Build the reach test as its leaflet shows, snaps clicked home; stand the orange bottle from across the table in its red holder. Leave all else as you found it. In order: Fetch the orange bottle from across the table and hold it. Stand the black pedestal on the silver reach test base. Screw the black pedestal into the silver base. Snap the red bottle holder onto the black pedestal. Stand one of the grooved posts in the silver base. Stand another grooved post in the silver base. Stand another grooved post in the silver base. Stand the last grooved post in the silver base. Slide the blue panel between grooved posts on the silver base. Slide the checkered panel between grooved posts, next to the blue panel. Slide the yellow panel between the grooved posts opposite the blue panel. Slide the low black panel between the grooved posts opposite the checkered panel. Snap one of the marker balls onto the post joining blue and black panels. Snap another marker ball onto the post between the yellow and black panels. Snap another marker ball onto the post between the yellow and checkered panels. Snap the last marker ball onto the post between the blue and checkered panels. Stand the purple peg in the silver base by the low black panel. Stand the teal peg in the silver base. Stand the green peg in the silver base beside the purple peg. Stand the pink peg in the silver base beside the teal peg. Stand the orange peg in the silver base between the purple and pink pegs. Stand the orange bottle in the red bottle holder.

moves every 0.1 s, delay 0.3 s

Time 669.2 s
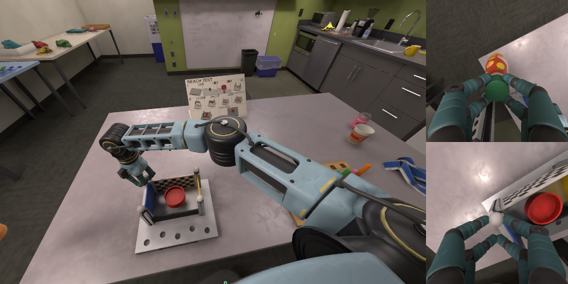C545 R432633324498600501594503467020t518481630i519517631m481505629r481494629e508566309 L347576274500600500528500596016t519516630i519484630m481487630r481512630e378546208

R502507499 Li507536475m508528483r508471482
R502509499 Li507536475m508528483r508471483
Li507536476m508528483r508471483
R502508500 Li507536476m508528483r508471483
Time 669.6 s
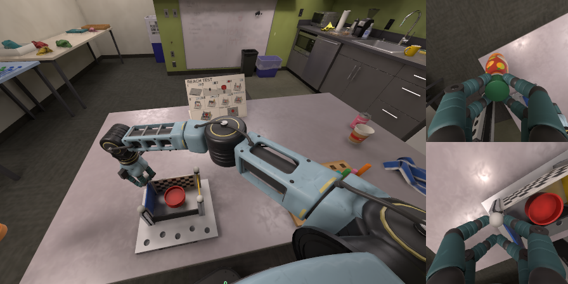C545 R432634324497600502594503467018t518482630i519516630m481504629r481495629e508566309 L347576274500600500528500596016t519516630i519484630m481487630r481512630e378546208

Li507536476m508528483r508471483
Li507536475m508528483r508471483
Li507536475m508528483r508471482
Li507536476m508528483r508471483
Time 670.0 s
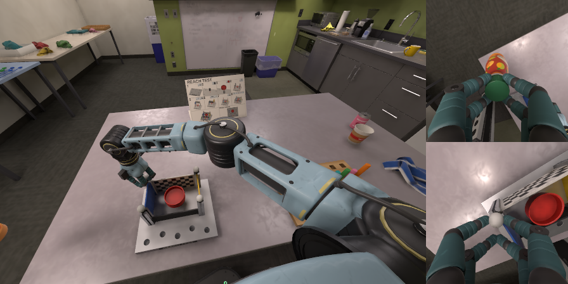C545 R431635325498600502594503467018t518482629i519516630m481504629r481495629e507567309 L346576274500600500528500596016t519516630i519484630m481487630r481512630e377547209

Rt500518493i500472486m500477485r500523485 Li507536476m508528483r508471483
Rt500508498i500488496m500490495r500510495 Li507536476m508528483r508471483
R502506500t500499500i500501500m500501500r500499500 Li507536476m508528483r508471483
R502505500t500497500i500503500m500503500r500497500 Li507536475m508528483r508471482
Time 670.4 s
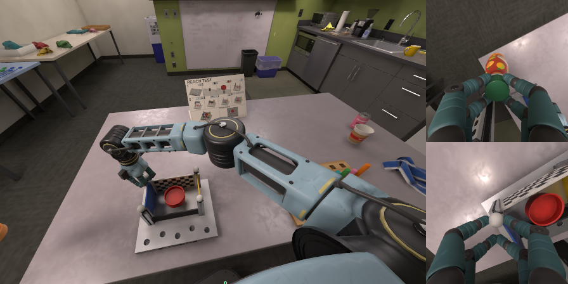C545 R431635325498600503594503467018t518482629i519516630m481504629r481495629e507567309 L346576274500600500528500596016t519516630i519484630m481487630r481512630e377547209

R502500500499500501500t500495500i500505500m500504500r500496500 Li507536475m508528483r508471482
R503490498499500500500t500492501i500508501m500515501r500486501 Li507536476m508528483r508471483
R504481498499500498500t500496501m500516502r500485502 Li507536476m508528483r508471483
R510472499t500499501i500503501m500513501 Li507536476m508528483r508471483
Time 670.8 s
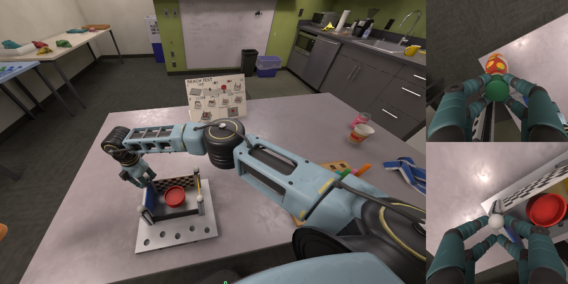C545 R432636324498600502594503467021t518480630i519518630m481507629r481492629e508567308 L347576274500600500528500596016t519516630i519484630m481487630r481512630e378546208

R519465501499501498500r500493501 Li507536476m508528483r508471483
R536466502499503499500i500501500m500504500 Li507536475m508528483r508471483
R554470504499504499500 Li507536475m508528483r508471482
R569479505499505499500 Li507536476m508528483r508471483
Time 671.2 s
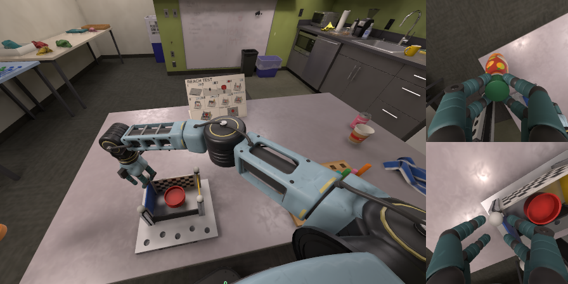C545 R432632324499600501594501467034t518475631i519524631m481521631r481479631e508565309 L347576274500600500528500596016t519516630i519484630m481487630r481512630e378546208

R576487505499505500500r500499500 Li507536476m508528483r508471483
R579494505499506500500 Li507536476m508528483r508471483
R580498505499506499500 Li507536475m508528483r508471483
R580501505499506499500e573495509 Li507536475m508528483r508471483
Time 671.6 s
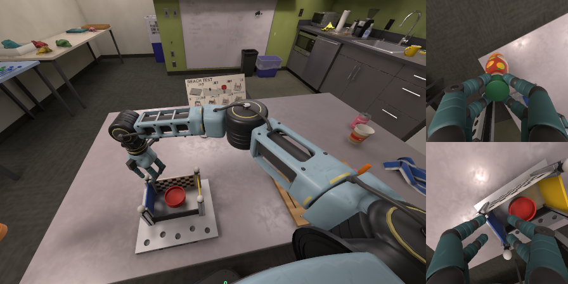C545 R445623326499600501593501463034t518475631i519525631m481525631r481476631e523560318 L347576274500600500528500596016t519516630i519484630m481487630r481512630e378546208

R580502505499506499500 Li507536476m508528483r508471483
R580503504499506499500 Li507536476m508528483r508471483
R580505504499506499500 Li507536476m508528483r508471483
R580505505499506499500 Li507536475m508528483r508471482
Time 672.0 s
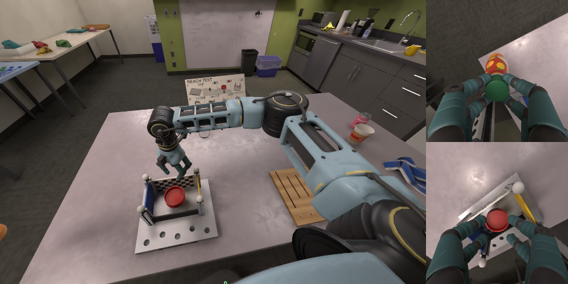C545 R471622328499600501590501457034t518475631i519525631m481525631r481475631e552558325 L346576274500600500528500596016t519516630i519484630m481487630r481512630e378546208

R579505505499506499500 Li507536475m508528483r508471482
R579504505499506499500 Li507536476m508528483r508471483
R580504505500506499500 Li507536476m508528483r508471483
R580504505500506499500 Li507536476m508528483r508471483
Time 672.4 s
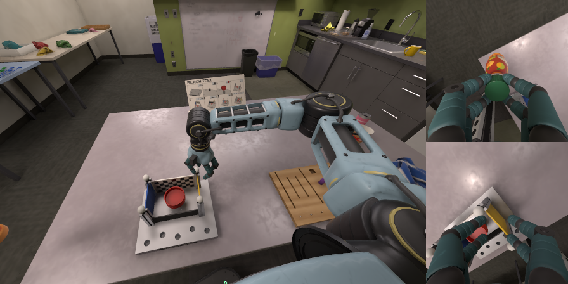C545 R492624330499600501588501452034t518475631i519525631m481525631r481475631e569558322 L346577274500600500528500596016t519516630i519484630m481487630r481512630e377547208

R580505505500506499500 Li507536475m508528483r508471483
R580505505499506499500 Li507536475m508528483r508471483
R580505505499506499500 Li507536476m508528483r508471483
R580505505499506499500e542505446 Li507536476m508528483r508471483
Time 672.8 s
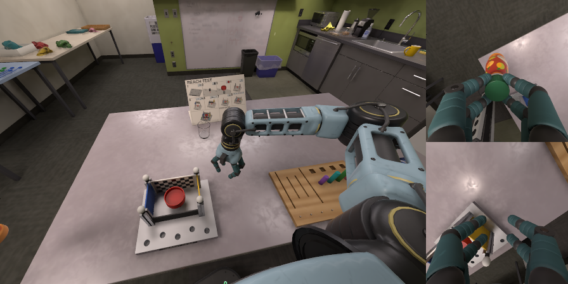C545 R516625332499600501585501447034t518475631i519525631m481525631r481475631e590559312 L346577274500600500528500596016t519516630i519484630m481487630r481512630e377547208

R580505505500506499500e535505446 Li507536476m508528483r508471483
R579505505500506499500e529505446 Li507536475m508528483r508471482
R579504505500506499500e524504449 Li507536475m508528483r508471482
R579504505500506499500e520504451 Li507536476m508528483r508471483
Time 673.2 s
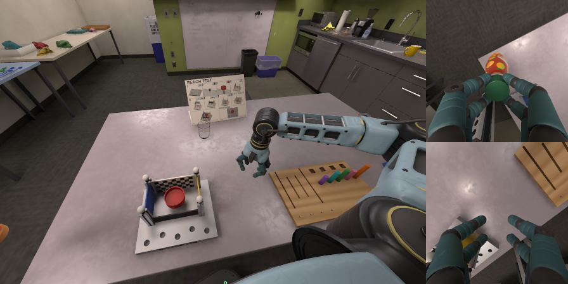C545 R542626334499600500581501441034t518475631i519525631m481525631r481475631e609560292 L346577274500600500528500596016t519516630i519484630m481487630r481512630e377547208

R579505504500506499500e515504456 Li507536476m508528483r508471483
R580505504500506499500e511503461 Li507536476m508528483r508471483
R580505504500506499500e508501467 Li507536475m508528483r508471483
R579505505500506499500e505502474 Li507536475m508528483r508471483
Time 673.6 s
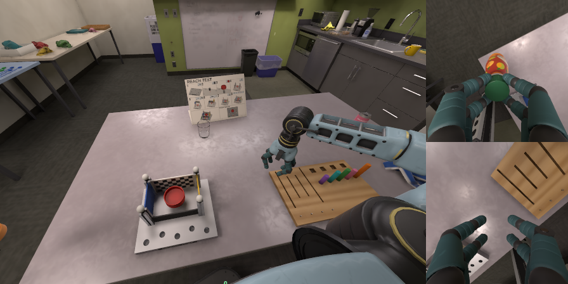C545 R566627336499600500577501436034t518475631i519525631m481525631r481475631e616561277 L346576274500600500528500596016t519516630i519484630m481487630r481512630e377546209

R579506505500506499500 Li507536476m508528483r508471483
R579508505500506499500 Li507536476m508528483r508471483
R579511505500506499500 Li507536476m508528483r508471483
R577515504500506499500e500502498 Li507536475m508528483r508471482
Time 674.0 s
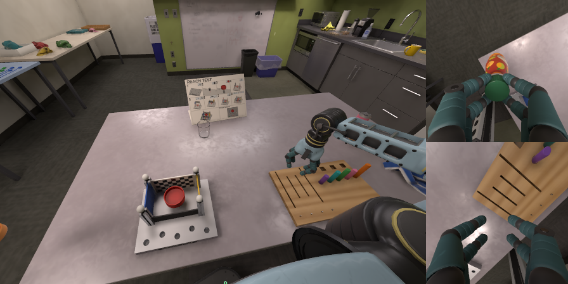C545 R586628338499600500573501432034t518475631i519525631m481525631r481475631e618561269 L346576274500600500528500596016t519516630i519484630m481487630r481512630e377546209

R573519504501506499500e500502504 Li507536475m508528483r508471482
R561525503e499504509 Li507536476m508528483r508471483e501499500
R547530502501503499500e498503512 Li507536476m508528483r508471483
R530529502e498503514 Li507536476m508528483r508471483
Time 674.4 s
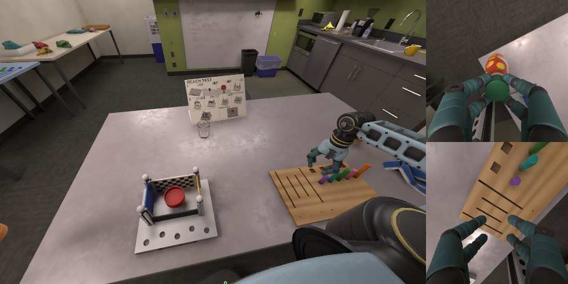C545 R613632340499600499568500427034t518475631i519525631m481525631r481475631e619562266 L346576274500600500528500596016t519516630i519484630m481487630r481512630e377547209

R517526500 Li507536476m508528483r508471483
R507518500 Li507536475m508528483r508471483
R503512499 Li507536475m508528483r508471483
Li507536476m508528483r508471483
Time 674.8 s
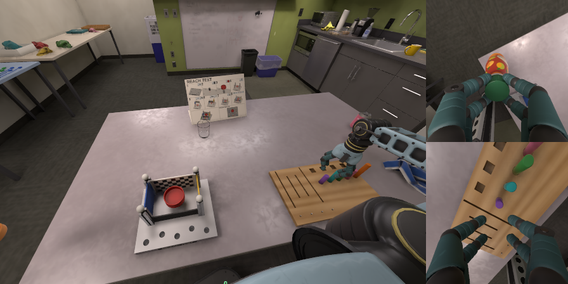C545 R626640341499600500565501424034t518475631i519525631m481525631r481475631e618562269 L346575274500600500528500596016t519516630i519484630m481487630r481512630e377546209

Li507536476m508528483r508471483
Li507536476m508528483r508471483
Li507536475m508528483r508471482
Li507536475m508528483r508471482
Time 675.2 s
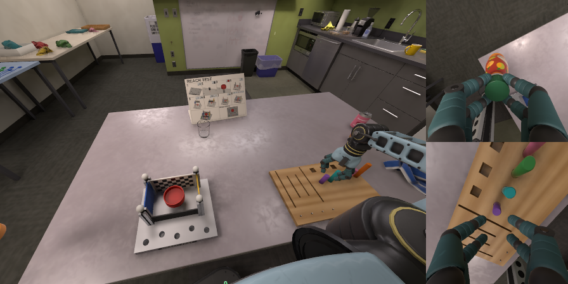C545 R627644341499600500565500424034t518475631i519525631m481525631r481475631e618562270 L346575274500600500528500596016t519516630i519484630m481487630r481512630e377546209

Li507536476m508528483r508471483
Li507536476m508528483r508471483
Li507536476m508528483r508471483
R500500499 Li507536476m508528483r508471483
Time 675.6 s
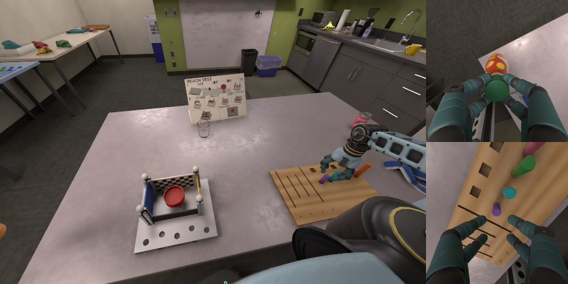C545 R628644341500600500565500424034t518475631i519525631m481525631r481475631e618562270 L346575274500600500528500596016t519516630i519484630m481487630r481512630e377546209

R499500499 Li507536475m508528483r508471483
Li507536475m508528483r508471483
R499500499 Li507536476m508528483r508471483
Li507536476m508528483r508471483
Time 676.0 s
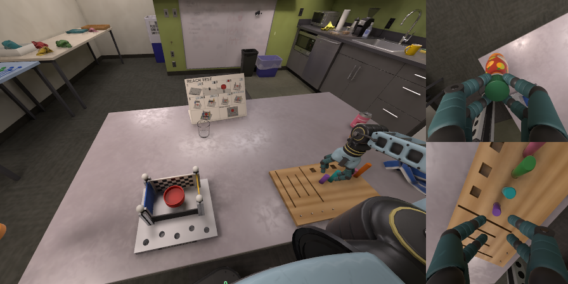C545 R627644341500600500565500424034t518475631i519525631m481525631r481475631e618562270 L346575274500600500528500596016t519516630i519484630m481487630r481512630e377546209

Li507536476m508528483r508471483
Li507536475m508528483r508471482
Li507536475m508528483r508471482
R500503499t500502500i500497500m500497500r500503500 Li507536476m508528483r508471483
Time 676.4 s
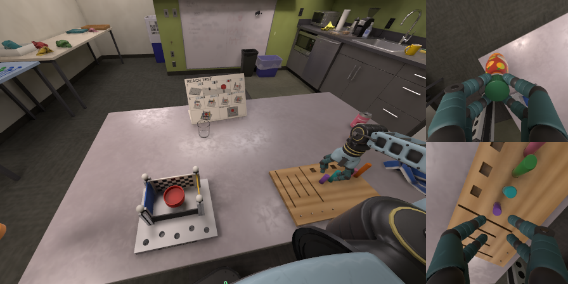C545 R627644341500600500565500424034t518475631i519525631m481525631r481475631e618562270 L346575274500600500528500596016t519516630i519484630m481487630r481512630e377546209

R500512499500501500500t500508498i500487497m500488497r500513496 Li507536476m508528483r508471483
R500523498t500503499i500495499m500496499r500505499 Li507536476m508528483r508471483
R500531498t500499501i500502501m500502501r500498501 Li507536475m508528483r508471483
R501532498 Li507536475m508528483r508471483
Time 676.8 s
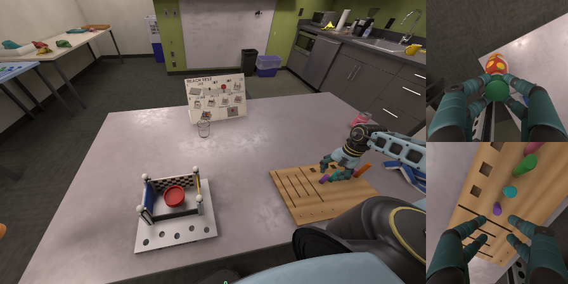C545 R627644341500600500565500424031t518476631i519524631m481523631r481477631e618562270 L346575274500600500528500596016t519516630i519484630m481487630r481512630e377546209

R501527499500500499500i500504501r500496501 Li507536476m508528483r508471483
R501519499 Li507536476m508528483r508471483
Li507536476m508528483r508471483
Li507536475m508528483r508471482
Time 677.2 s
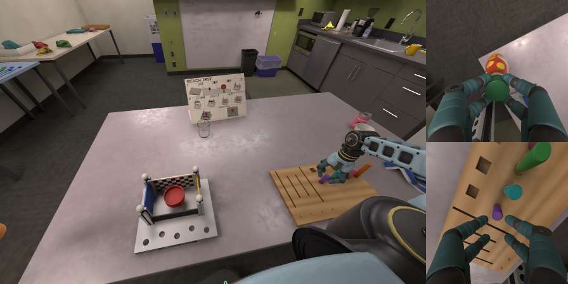C545 R627653341500600500565500424029t518477631i519522631m481522631r481478631e617562275 L346575274500600500528500596016t519516630i519484630m481487630r481512630e377546209

Li507536475m508528483r508471482
Li507536476m508528483r508471483
Li507536476m508528483r508471483
Li507536476m508528483r508471483
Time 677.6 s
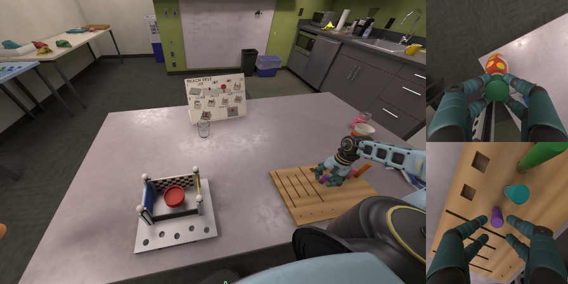C545 R627657341500600500565500424030t518477631i519523631m481523631r481477631e616562276 L346575274500600500528500596016t519516630i519484630m481487630r481512630e377546209

Rt500506500i500495500m500495500r500505500 Li507536475m508528483r508471483
Li507536475m508528483r508471483
Rt500506500i500495500m500494500r500505500 Li507536476m508528483r508471483
Rt500504500i500495500m500495500r500505500 Li507536476m508528483r508471483
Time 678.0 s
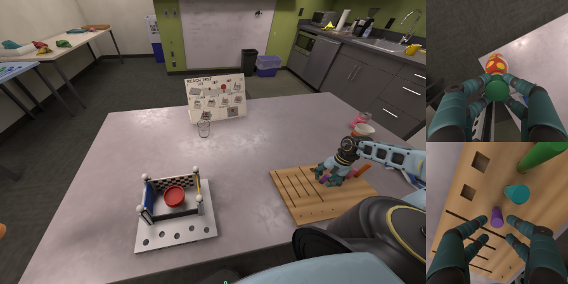C545 R627657341501600500565500424030t518477631i519523631m481523631r481477631e616562276 L346575274500600500528500596016t519516630i519484630m481487630r481512630e377546209

Rt500503499i500496499m500496499r500504499 Li507536476m508528483r508471483
Rt500507498i500490497m500491497r500509497 Li507536475m508528483r508471482
Rt500510495i500485494m500486494r500514494 Li507536475m508528483r508471482
Rt500511495i500484493m500487494r500513494 Li507536476m508528483r508471483
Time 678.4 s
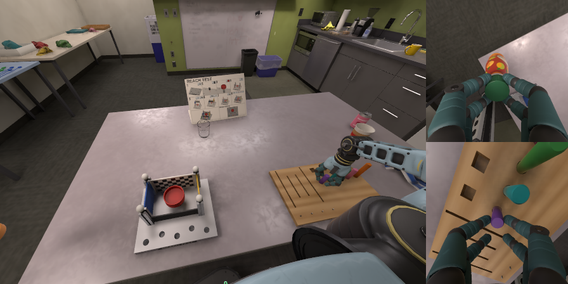C545 R627657341501600500565500424018t518484632i519518631m481517631r481483631e616562276 L346575274500600500528500596016t519516630i519484630m481487630r481512630e377546209

R501496499t500511496m500491496r500509496 Li507536476m508528483r508471483
R500488499t500510497i500483494r500506498 Li507536476m508528483r508471483
R498477499 Li507536475m508528483r508471483
R492466501500499501500i500484494e504500486 Li507536475m508528483r508471483
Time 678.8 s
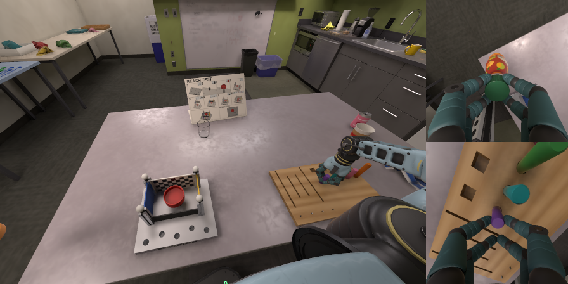C545 R627657341501600500565500424015t518486630i519516631m481506627r481494627e616562276 L346575274500600500528500596016t519516630i519484630m481487630r481512630e377546209

R482460503500497501500t500509497i500486495m500496499r500503499e504500485 Li507536476m508528483r508471483
R465460508500495501500t500507498i500488496m500498500r500501500 Li507536476m508528483r508471483
R449464510500493500500t500506498i500490496m500500501r500499500 Li507536476m508528483r508471483
R438470512500492500500t500505499i500492498m500502501r500498501 Li507536475m508528483r508471482
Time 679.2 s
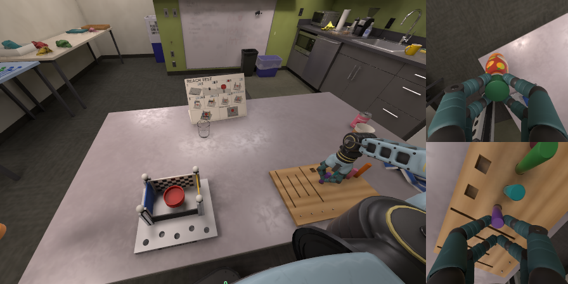C545 R626652341500600500565500424014t518486631i519516631m481506627r481494627e617562273 L346575274500600500528500596016t519516630i519484630m481487630r481512630e377546209

R432476512500491500500t500504499i500494498m500503501r500497501 Li507536475m508528483r508471482
R429481510500491500500t500503499i500495498m500504501r500496501 Li507536476m508528483r508471483
R426484508500491501500i500496498m500504501r500496501 Li507536476m508528483r508471483
R426487505500491501500t500502499i500496499m500504501r500496501 Li507536476m508528483r508471483
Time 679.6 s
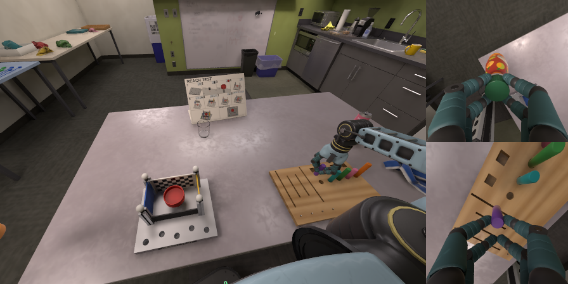C545 R611639345500600500570500429015t518485631i519517631m481508629r481492628e618561272 L346575274500600500528500596016t519516630i519484630m481487630r481512630e377546209

R425488503499490501500t500503499i500495498m500501500r500498501 Li507536476m508528483r508471483
R425489501499490501500t500505498i500490497m500497499r500503499 Li507536475m508528483r508471483
R425490498500490501500t500508497i500486495m500492497r500509497 Li507536475m508528483r508471483
R426490496500490501500t500509497i500485495m500491497 Li507536476m508528483r508471483
